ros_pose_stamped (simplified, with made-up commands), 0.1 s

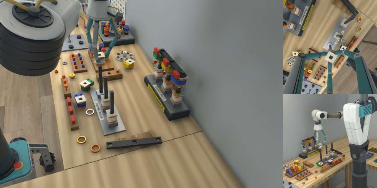R 503 -151 196, -3 2 -100, -100 9 3, 33, tips 0 -18 199, 22 13 199, -21 12 199. Base. Camera 285 -829 630, 39 65 -65, 89 -45 8
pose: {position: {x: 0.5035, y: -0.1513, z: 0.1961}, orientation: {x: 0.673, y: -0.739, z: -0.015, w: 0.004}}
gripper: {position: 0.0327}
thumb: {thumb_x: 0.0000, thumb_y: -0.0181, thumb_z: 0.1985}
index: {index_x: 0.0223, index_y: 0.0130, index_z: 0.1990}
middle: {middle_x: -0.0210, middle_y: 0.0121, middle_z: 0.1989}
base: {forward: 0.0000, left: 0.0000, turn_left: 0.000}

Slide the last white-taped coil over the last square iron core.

pose: {position: {x: 0.5028, y: -0.1513, z: 0.1899}, orientation: {x: 0.674, y: -0.739, z: -0.016, w: 0.004}}
gripper: {position: 0.0180}
thumb: {thumb_x: 0.0000, thumb_y: -0.0161, thumb_z: 0.1985}
index: {index_x: 0.0146, index_y: 0.0105, index_z: 0.1970}
middle: {middle_x: -0.0134, middle_y: 0.0094, middle_z: 0.1969}
